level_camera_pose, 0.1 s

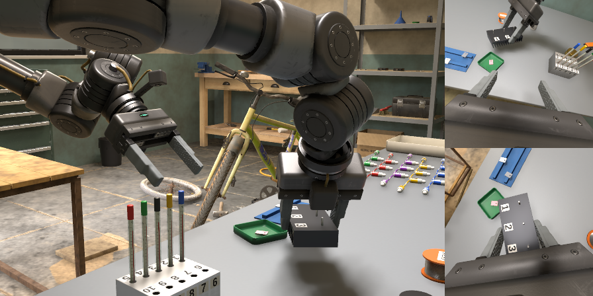R 130 242 689, -1 84 54, 100 0 1, 62. L -74 185 761, 63 62 -46, -59 0 -81, 87. Camera 303, 0 19 98, 100 0 0
R533560422499584554600500501062 L482546440563562454441500419087

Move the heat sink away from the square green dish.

R538562421508584554599500485051
